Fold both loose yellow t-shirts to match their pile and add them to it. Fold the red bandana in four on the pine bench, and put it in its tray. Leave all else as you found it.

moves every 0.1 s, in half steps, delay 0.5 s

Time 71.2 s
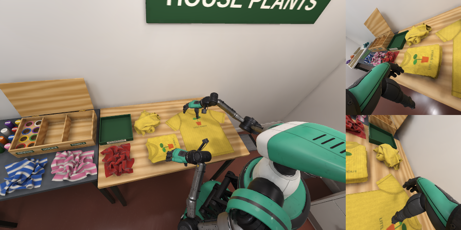C550 R552710430501600499411502545084t515498625i521596625m504597625r488596622l472598606e646700408 L530708346500600500587500450084t515502625i521404625m504403625r488404622l472402606e538711266

R461516516501482502500t500503500i500495500m500495500r500495500l500495501 L536514526501486497500t500497500i500505500m500505500r500505500l500505501e487444559
R465516514503482501500t500503500i500495500m500495500r500495500l500496500 L533514523499486498500t500495500i500505500m500505500r500505500l500505500e495452556
R470518510501482502500t500503500i500495500m500495500r500495500l500495500 L530514520500486500500t500497500i500505500m500505500r500505500l499501499e501462551
R474516510501484502500t500506500i500495500m500495500r500495500l500495500 L526516517500486500500t500494500i500505500m500505500r500505500l499501499e505468545
R479518506501484502500t500509500i500495500m500495500r500495500l500495500 L523516514500486500500t500497500i500505500m500505500r500505500l499504498e507474540
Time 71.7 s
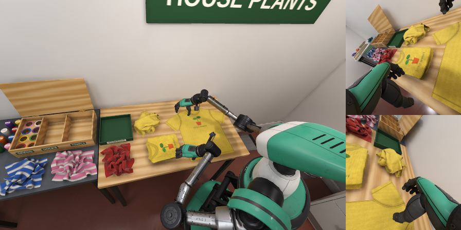C550 R538713436501600499405501530070t515504625i521587625m504590625r488588622l473592608e635696408 L543712354500600500592500461070t515496625i521413625m504410625r488412622l472408608e519686276

R483516505501484502500t500504500m500495500l500495500 L520518511500488500500t500496500m500505500e507480534
R488520503501486502500t500504500m500496500 L516520509500492500500t500496500m500504500e507488527
R490522502500490500500t500503500i500498500m500499500 L514524507500494500500t500496500l500498499e504492520
R491528504502494499500t500512498i500494499m500497499 L513528506i500502500l500499500e505490517
R490530502500494500500t500501500i500499500m500499500 L511532506t500491499i500505500m500503500e504486516
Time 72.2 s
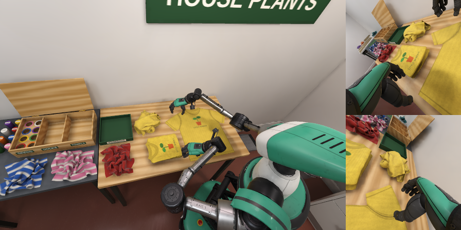C550 R529717439500600500401501515057t515509625i521580625m504582625r488581622l473584609e627692407 L551716359500600500596500473057t515491625i521420625m504418625r488419622l473418611e518675290

R494534500500494500500t500499500i500502500 L509536505502498499500t500498500i500499500m499500500e504482516
R494536500500494500500 L509540505i500498500e505484517
R496538501500494500500 L506540504500498500500m500499500e505484517
R498536501500494500500 L504540500499498498500e504484516
R500524500 L502524499
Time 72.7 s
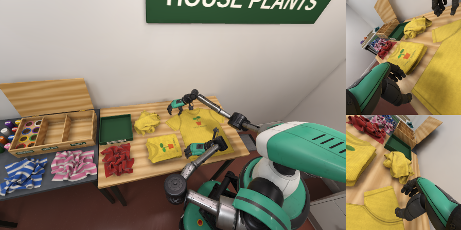C550 R526723441500600500400500504043t515518625i521575625m504577625r488577622l473579609e623691406 L555722362499600500598501480046t515485625i521424625m504423625r488423622l472420609e520671297

hold
L500500500
hold
hold
R500504500 L503502501
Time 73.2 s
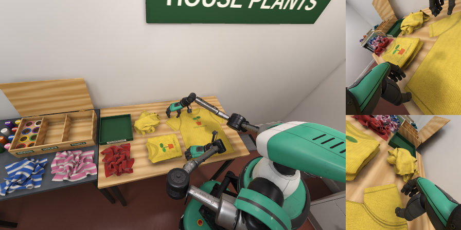C550 R524732441500600500400500499044t515517624i521577625m504577625r488577622l473579609e621691405 L557732363500600500598500482044t515483625i521423625m504423625r488423622l472420609e521667301

R500508500 L503506503
R501512497 L503512503
R501512497 L504514505
R501514497 L504516505
R501514497 L504514505
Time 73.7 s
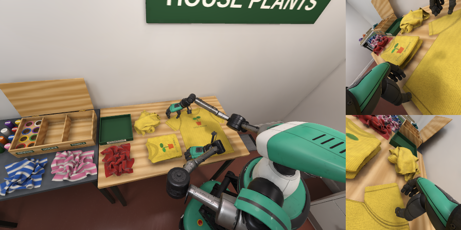C550 R524733441500600500400500498045t515517624i521577625m504577625r488577622l473579609e621692404 L557734363500600500598500482044t515483625i521423625m504423625r488423622l472420609e521667301

R501514497 L503512503
R499510498 L503510503
Lt500501500
R500502500
hold
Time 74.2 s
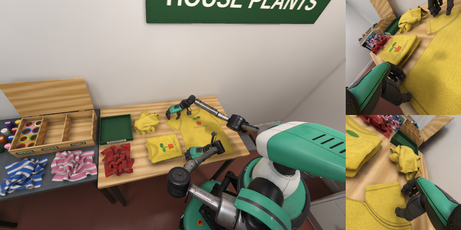C550 R524737440500600500400500498045t515517624i521577625m504577625r488577622l473579609e621693404 L558737364501600500598499482044t515483625i521423625m504423625r488423622l472420609e522669302

Lt502502500
hold
R500502500 Lt502503500
Lt503503500
R500504500t500504500i500498500m500499500r500495500l500495500 Lt502498500i500502500m500501500r500505500l500505500
Rt501513498i500494499m500497499r500494500l500494500 Lt502488498i500507499m500503499r500506500l500506500
Rt502522495i500489498m500494498 Lt502478496i500511498m500506499
Rt502523494i500489498m500493498r500497500l500497500 Lt503475495i500512498m500507499r500503500l500503500
Rt502521494i500489498m500492499r500496500l500496500 Lt502477493i500512497m500508498r500503500l500504500
Rt500509498i500494499r500495500l500495500 Lt501490497i500508499m500507499r500505500l500505500
